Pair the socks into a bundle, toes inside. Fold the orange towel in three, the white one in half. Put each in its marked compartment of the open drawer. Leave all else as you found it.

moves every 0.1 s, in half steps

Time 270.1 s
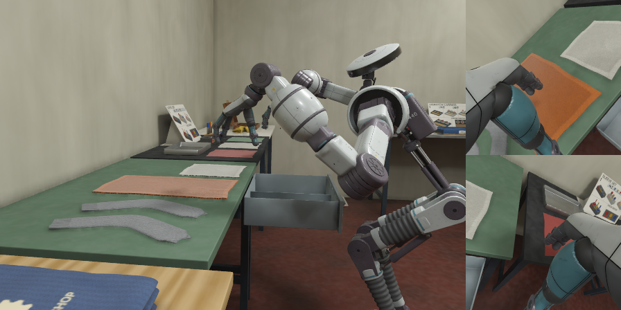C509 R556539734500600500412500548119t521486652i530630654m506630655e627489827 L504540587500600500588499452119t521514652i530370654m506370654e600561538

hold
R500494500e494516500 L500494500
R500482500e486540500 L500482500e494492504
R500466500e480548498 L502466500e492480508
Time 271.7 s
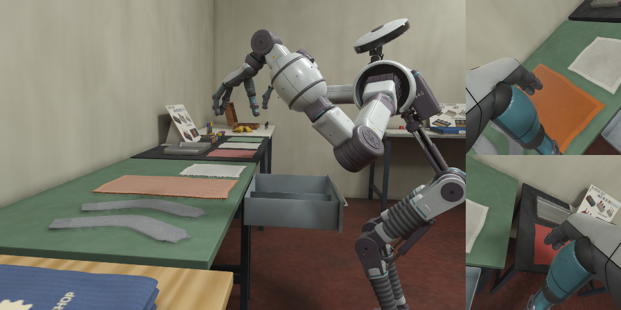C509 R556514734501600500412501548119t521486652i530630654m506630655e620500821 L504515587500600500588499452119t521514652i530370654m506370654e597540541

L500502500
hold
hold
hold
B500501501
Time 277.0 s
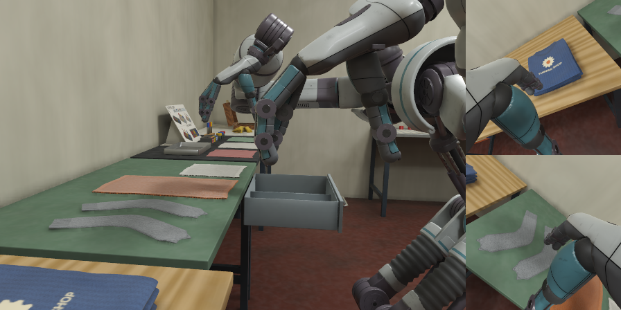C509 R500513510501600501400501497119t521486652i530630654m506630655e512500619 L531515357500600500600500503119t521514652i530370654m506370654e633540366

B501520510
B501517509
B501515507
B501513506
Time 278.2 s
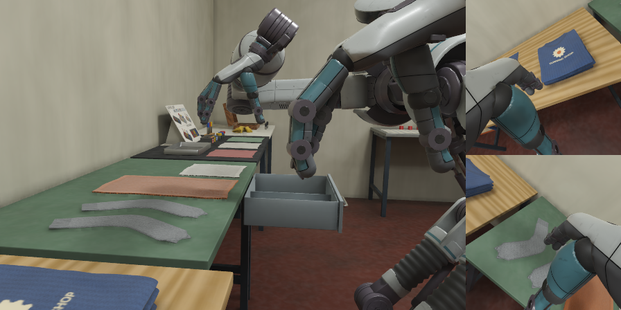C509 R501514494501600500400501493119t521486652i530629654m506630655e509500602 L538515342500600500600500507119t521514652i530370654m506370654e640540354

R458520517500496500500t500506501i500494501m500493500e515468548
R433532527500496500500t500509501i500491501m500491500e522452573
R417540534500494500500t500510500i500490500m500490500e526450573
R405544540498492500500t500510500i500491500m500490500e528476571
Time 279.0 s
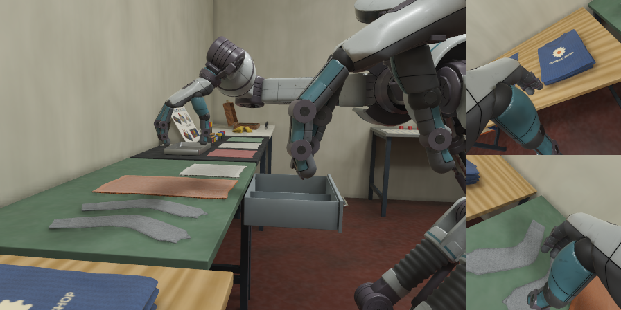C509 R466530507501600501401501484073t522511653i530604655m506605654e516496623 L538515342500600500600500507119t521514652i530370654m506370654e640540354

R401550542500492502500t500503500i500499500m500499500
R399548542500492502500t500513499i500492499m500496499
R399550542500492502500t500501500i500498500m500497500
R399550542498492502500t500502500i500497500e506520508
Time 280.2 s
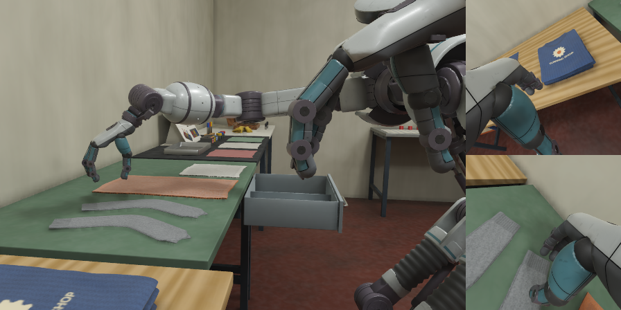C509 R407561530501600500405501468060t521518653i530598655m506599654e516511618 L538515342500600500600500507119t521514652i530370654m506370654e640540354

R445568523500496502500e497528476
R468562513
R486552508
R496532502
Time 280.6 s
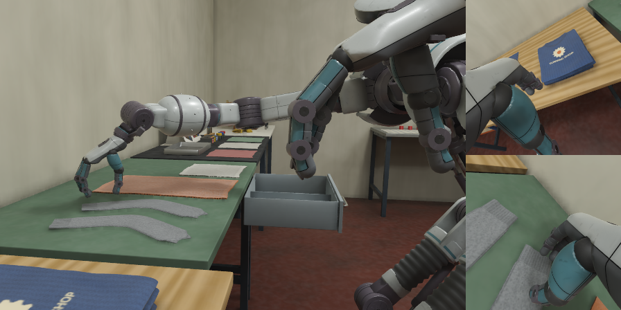C509 R401573532501600500406501467060t521518653i530598655m506599654e515517614 L538515342500600500600500507119t521514652i530370654m506370654e640540354

hold
R500500500500500502500
hold
hold
hold
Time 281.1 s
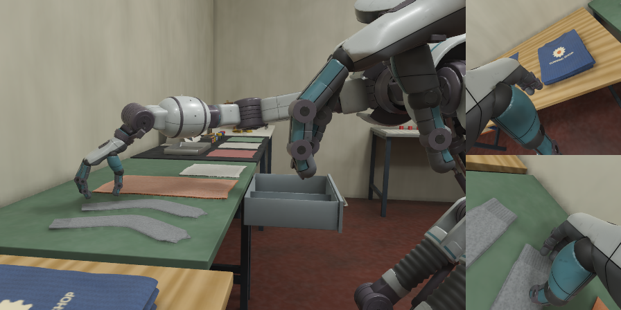C509 R401573532500600500406500467060t521518653i530598655m506599654e515518614 L538515342500600500600500507119t521514652i530370654m506370654e640540354

L496502502
L492506506502500500500
L488510508e492508502
L484512510504502502500e488512504
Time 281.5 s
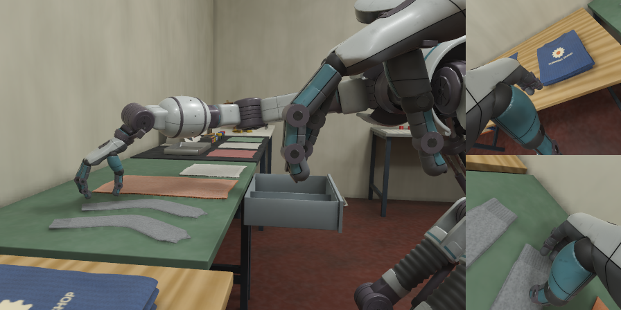C509 R401573532500600500406500467060t521518653i530598655m506599654e515518614 L536516343500600501600500507119t521514652i530370654m506370654e639540354

L478514514e486512504
L474516517504502502500e486510504
L470520521504502500500e480514506
L465522525506502500500e480516506
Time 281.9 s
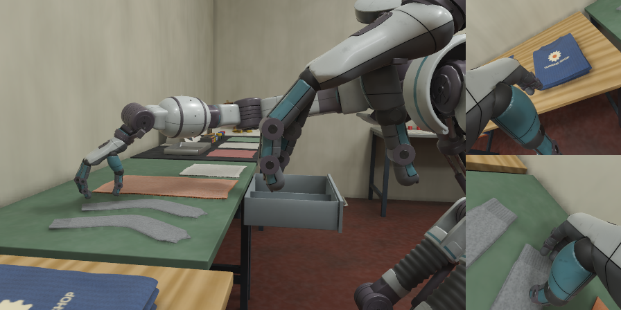C509 R401573532500600500406500467060t521518653i530598655m506599654e515518614 L530519347500600504600500505119t521514652i530370654m506370654e636543355

L461524529506502502500e478516508
L457526533508502502500e476518507
L453526537508502502500e472520509
L449528543508504502500e468522509
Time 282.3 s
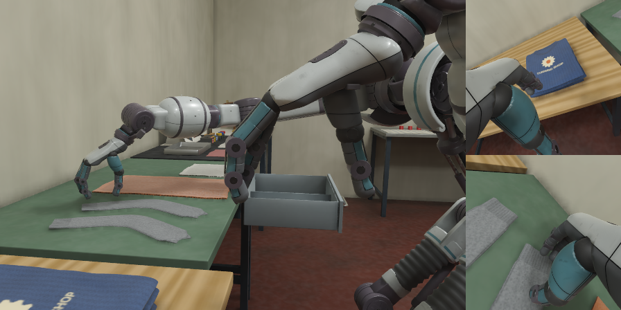C509 R401573532500600500406500467060t521518653i530598655m506599654e515518614 L521525355499600509600501504119t521514652i530370654m506370654e631546356

L445528549508504504500e464522511
L443528555508506504500e462522513
L441526561508506504500e458522515
L436524567510506504500e454518515
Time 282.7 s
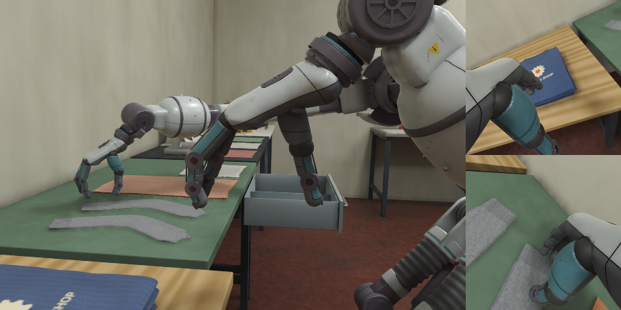C509 R401573532500600500406500467060t521518653i530598655m506599654e515517614 L508531367497599515600503500119t521514652i530370654m506370654e623549358

L434526575510506502500e452518515
L432522581508508504500e448516515
L432520587508508504500e446516517
L432518593508508504500
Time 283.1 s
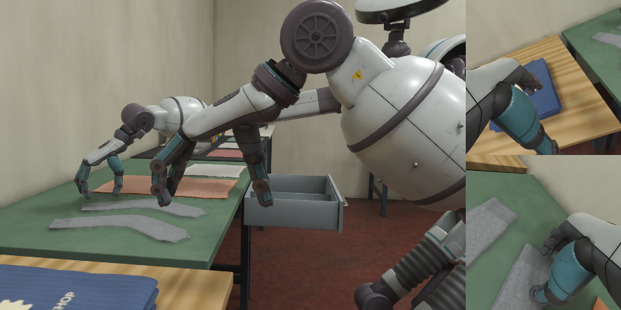C509 R401573532500600500406500467060t521518653i530598655m506599654e515518614 L494535385497598521600504494119t521514652i530370654m506370654e612552361

L434514599508510504500
L436512605508510504500e440508521
L438510611508512504500e438502521
L439508617508512504500e438500521
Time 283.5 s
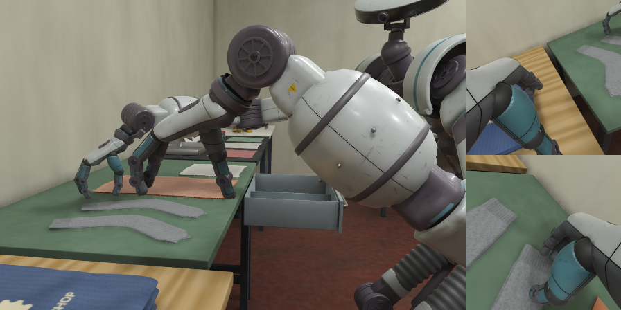C509 R401573532500600500406500467060t521518653i530598655m506599654e515518614 L481538407497597526599506486119t521514652i530370654m506370654e598553365

L443506621506512504500e435498523
L447502623506512504500e435492523
L451500625504512504500e435488523
L457500627504512504500e435486523
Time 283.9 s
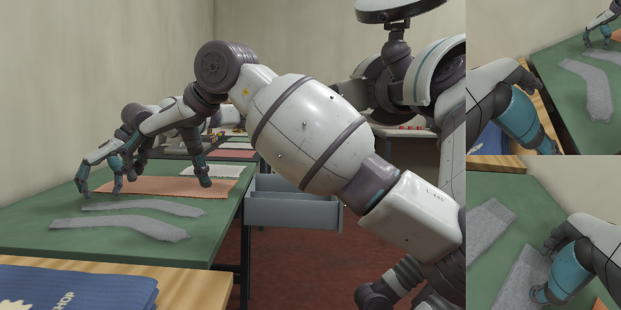C509 R401573532500600500406500467060t521518653i530598655m506599654e515517614 L470538433498596528597508478119t521514652i530370654m506370654e584551370

L463498627504514504500e435482523
L469498627502514504500e437478525
L475498625500514504500e437472525
L481500624500514504500e441468523
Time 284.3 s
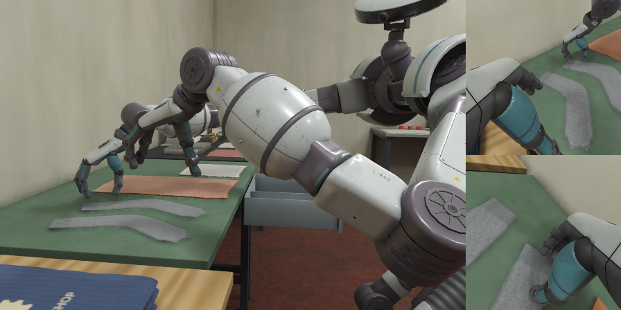C509 R401573532500600500406500467060t521518653i530598655m506599654e515517614 L464538460499596528594510468119t521514652i530370654m506370654e570546375

L487502618500514504500e443466523
L491502614498512504500e445464523
L496504610496512504500e445460523
L500506604496512504500e449456523
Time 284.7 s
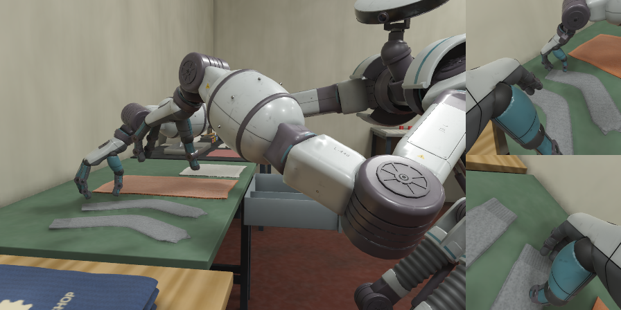C509 R401573532500600500406500467060t521518653i530598655m506599654e515518614 L462539483500597525591511459119t521514652i530370654m506370654e558538380

L502508596496512504500e454456521
L504510588496510504500e456454521
L508514582494510502500e458454521
L508514572494510502500e462452521
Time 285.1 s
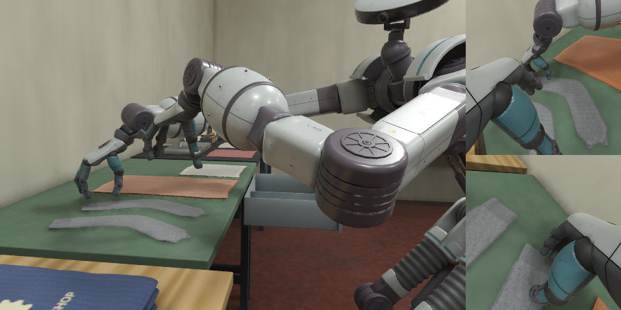C509 R401573532500600500406500467060t521518653i530598655m506599654e515518614 L463541501500598521587511452119t521514652i530370654m506370654e548528385

L511516566494510502500e466452519
L511518558492508502500e468452519
L511520550492506502500e472452517
L509520544492506502500e474454517
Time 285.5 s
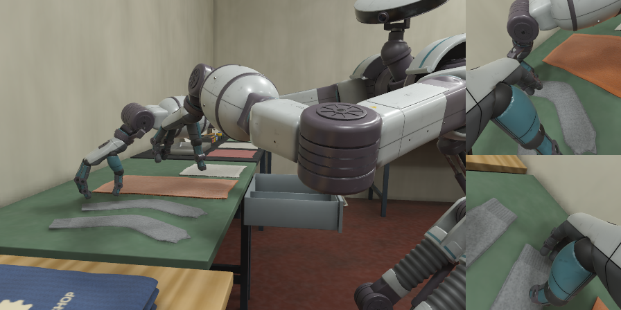C509 R401573532500600500406500467060t521518653i530598655m506599654e515518614 L465545513499599515584509446119t521514652i530370654m506370654e541518389

L509520536492506504500e478456516
L509518530492506502500e480460516
L507518526494504502500e484460512
L508518522494504502500e486460510
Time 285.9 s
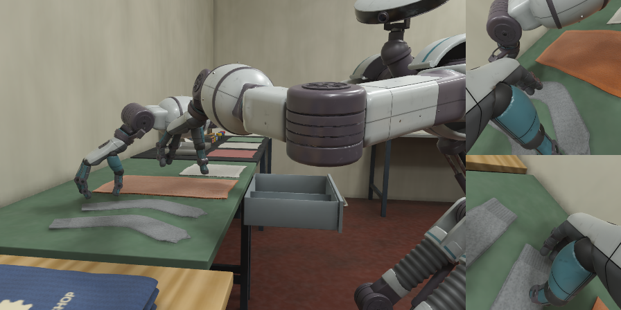C509 R401573532500600500406500467060t521518653i530598655m506599654e515518614 L467549519498600509582507443119t521514652i530370654m506370654e536509392

L506516516494504502500e488464510
L506514512494502502500e490470510
L504514508494502500500e490476512
L504512508496502500500e492478510
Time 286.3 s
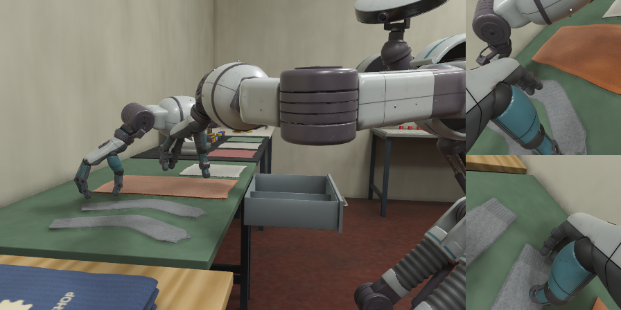C509 R401573532500600500406500467060t521518653i530598655m506599654e515518614 L468553521498600505581505441119t521514652i530370654m506370654e534502395

L502510506496502502500e494476506
L502508504e496480504
L502506502498500500500e496490506
L500504500498500500500e498490502
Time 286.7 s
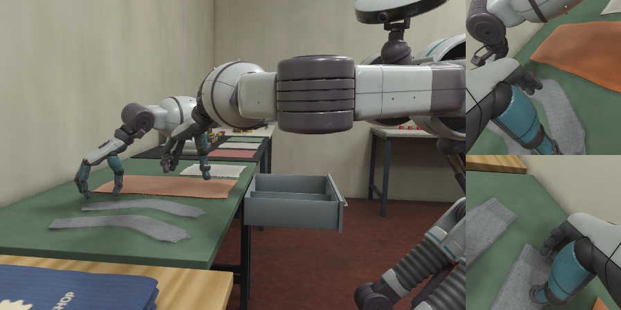C509 R401573532500600500406500467060t521518653i530598655m506599654e515518614 L468554522497600503580504440119t521514652i530370654m506370654e533498396

Le498496504
hold
hold
hold
L500522500t500498501i500502501m500502500
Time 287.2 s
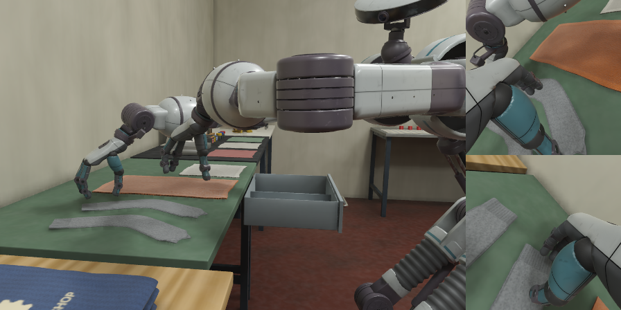C509 R401573532500600500406500467060t521518653i530598655m506599654e515518614 L468554522497600502580504440119t521514652i530370654m506370654e532498396

L500546500t500495501i500506501m500506500
L502568500t500492501i500508501m500509500e500534504
L500572500t500490501i500509500m500510500e500530504
L500566500t500490500i500509500m500511500e502532502
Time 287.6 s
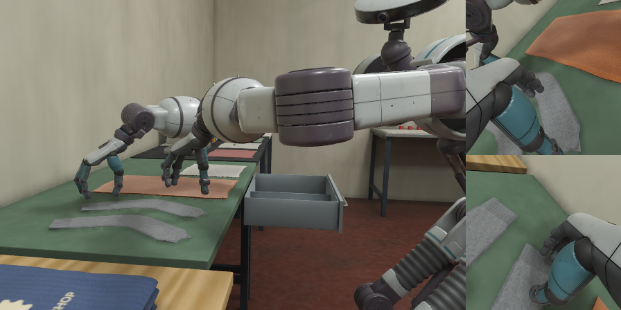C509 R401573532500600500406500467060t521518653i530598655m506599654e515518614 L468566522497600502580504440105t522505653i530380655m506379654e533504396

L500552500t500489500i500510500m500511500
L500528500500500500500t500490500i500510500m500511500
Lt500489500i500511500m500510500
Lt500489500i500510500m500510500
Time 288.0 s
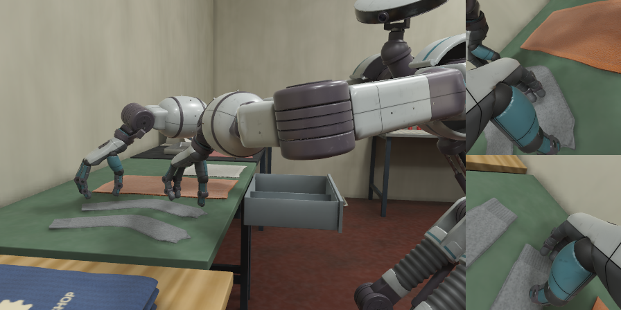C509 R401573532500600500406500467060t521518653i530598655m506599654e515518614 L468573522497600502580504440077t522491653i530393655m506393654e533508397

Lt500491500i500504500m500505500
Lt500498500i500504500m500505500
Lt500498500i500504500
Lt500498500i500503500m500502500
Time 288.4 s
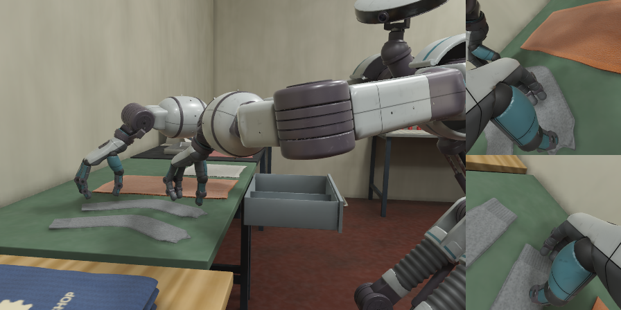C509 R401573532500600500406500467060t521518653i530598655m506599654e515518614 L468573522497600502580504440063t522484653i530400655m506400654e533508397

R500502500 L500502500t499500500m500501500
R496514500 L496512500t500499500i500502500
R494526502 L494524502t500490499i500507499m500504499
R492534502498500500500 L492532502t500499500i500500499m500501500
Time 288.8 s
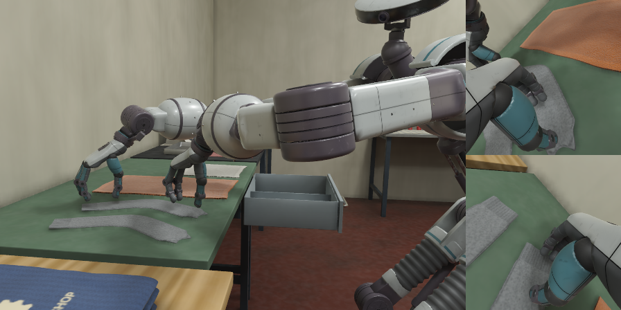C509 R400576532500600500406500467060t521518653i530598655m506599654e515519613 L468575522497600502580504440057t522481653i530404655m506402654e533509397

R494532500 L494532502i500498500
R496526500 L498526500
R500518500 L500518500m500499500
R500516500 L500510500
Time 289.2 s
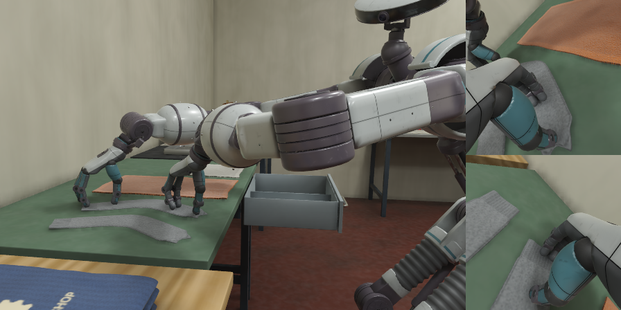C509 R399580532500600499406500467060t521518653i530598655m506598654e515521612 L467580522497600502580504440058t521481653i530402655m506402654e533513398

hold
Rt500499500 Lt501502500
hold
Rt500501500i500498500m500498500 Lt501499500i500502500m500502500
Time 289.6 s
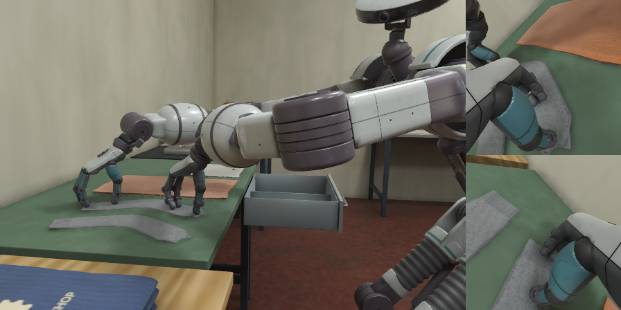C509 R399580532500600499406500467060t521518653i530598655m506598654e515521612 L467580522497600502580504440059t521481653i530402655m506402654e533513398

R502510502t500505500i500495500m500495500 L496506500t501495500i500505500m500505500
R506508502 L494506502
R506506502i500495500m500495500 L492504504i500505500m500505500
R506506502t500504500i500495500m500495500 L494504504t500496500i500505500m500505500
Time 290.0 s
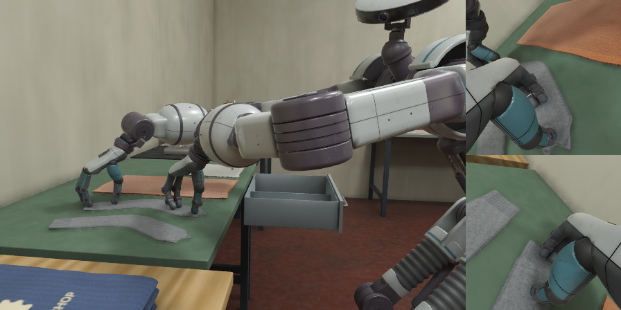C509 R400580533500600499406500467050t521522653i530593655m506592654e516522613 L466580523497600502580503440049t521478653i530408655m506408654e532512399

R506506502i500495500m500495500 L494504502t500496500i500505500m500505500
R506506502t500504500i500495500m500495500e502494508 L494504502t500496500i500505500m500505500
R506506504i500495500m500495500 L494504504t500496500i500505500m500505500
R506508504t501503500i500495500m500495500 L494504504t500496500i500505500m500505500
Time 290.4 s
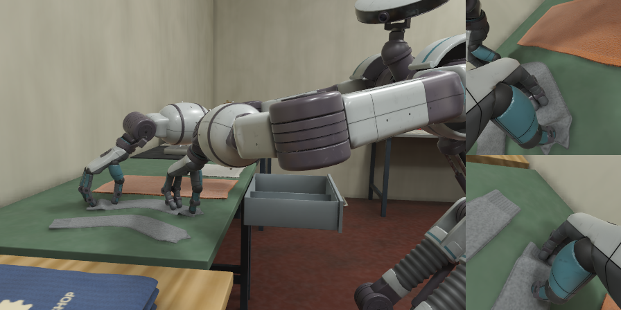C509 R401580533500600499406499467039t521526653i529587655m506586654e516521615 L465580524497600502580504440039t521474653i530415655m506414654e532513400

R506508504t501503500i500495500m500495500 L494504504t500495500i500505500m500505500e496494504
R506506502t500503500i500495500m500496500 L494504504t500495500i500505500m500505500
R506506502t500503500i500495500m500496500 L494504504t500495500i500505500m500505500
R506508502t500503501i500495500m500496500 L494504504t500495500i500505500m500505500
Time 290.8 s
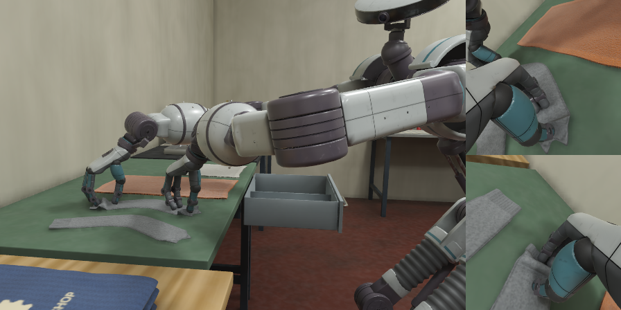C509 R403580533500600499406499467030t521530653i529581655m506580654e517521616 L464580524497600502580504440028t521469653i529421655m506421654e531512401

R506508502t500503501i500495500m500496500 L494504504t500495500i500505500m500505500
R506508504t500504500i500495500m500495500 L494504504t500495500i500505500m500505500
R506508504t500505500i500494500m500495500 L494504504t500494500i500506500m500505500
R506508504t500505500i500494500m500495500 L494504504t500494500i500506500m500505500
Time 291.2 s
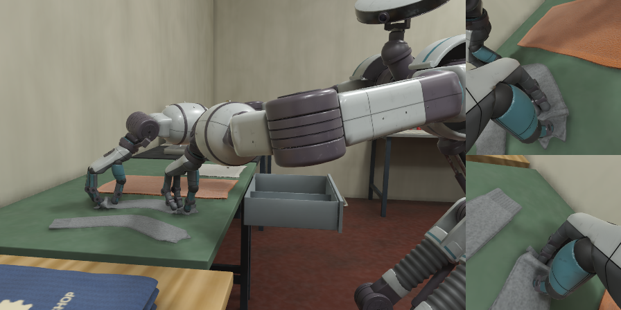C509 R404580534500600499406499467018t521536653i529574655m506574654e517521617 L463581525497600502580504440016t521464653i529428655m506427655e530512402

R506508502t500504500i500494500m500495500 L494504504t500494500i500506500m500505500
R506508502t500505500i500494500m500495500 L494504504t501494500i500506500m500505500
R506508502t500505500i500494500m500495500 L494504504t501494500i500506500m500505500
R506508504t500505500i500494500m500495500 L494504504t500494500i500507499m500505500
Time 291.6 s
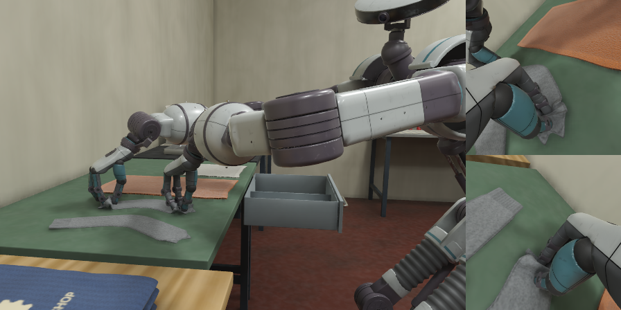C509 R405580534500600499406499467006t521541653i529567655m506568654e518521618 L462581526497600502580504440002t521457654i530434655m506433655e530512403

R506508504t500505500i500494499m500495500 L494504504t500494500i500506499m500505500
R506508504t500505500i500494499m500495500 L494504504t500494500m500505500
R506508502t500506500m500495500 Lt501492498i500506498m500502499
R506508502t500506500i500498500 Lt502479493i499515495m500507497
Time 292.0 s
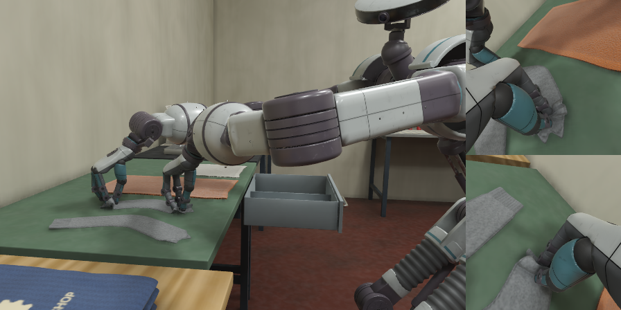C509 R406580535500600499406499467000t521544654i530565655m506563655e518521620 L461580526497600502580504440000t521455654i530437655m506437655e529512403

R506508502t501508498i500493498m500497499 L498506500t504467486i499522490m501511494
Rt502521493i499484494m500493496 Lt505463484i498525489m501512494
Rt504532487i499477490m501489494
R500506500t504536484i499474488m501488493 L498502500
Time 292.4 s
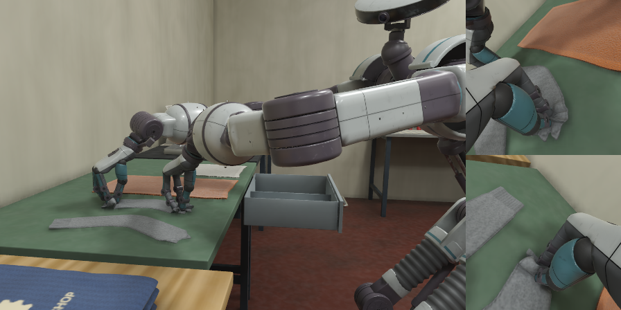C509 R407580535500600499406500467000t521545654i529564655m506561654e519521620 L461580527497600502580504440000t520454654i530442653m506438654e529512403

R500492500m501489494 L498490500
R500476502 L500472500
R498456502m502491495 L500454500i498518491
R500444500e496470504 L500444500e498466496
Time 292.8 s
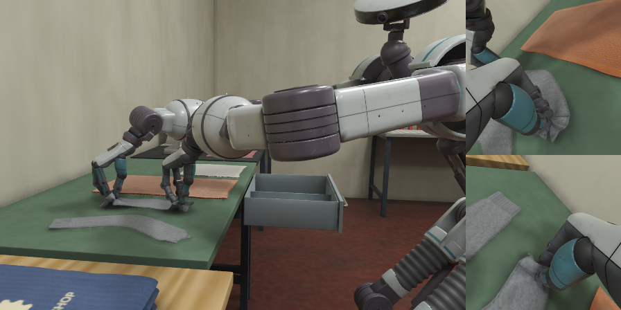C509 R406574535500600499406500467000t522546654i529564655m506560654e518520621 L461574527497600502580504440000t520454654i530442653m506438654e529510403

R502448498 L502450500
R500460500 L500462500
R500484500 L500482500
hold
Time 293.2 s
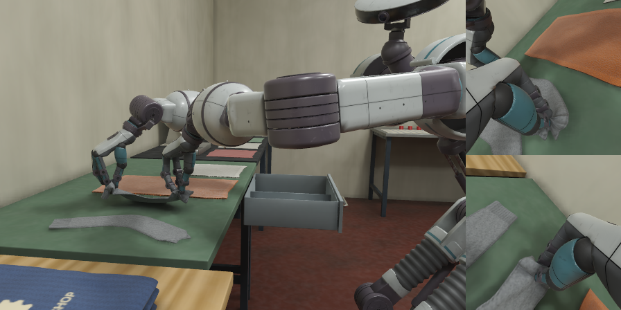C509 R407567535500600499406500467000t522546654i529564655m507560654e518515621 L461567526497600502580504440000t519454654i529442653m506438654e529505402

hold
hold
hold
hold
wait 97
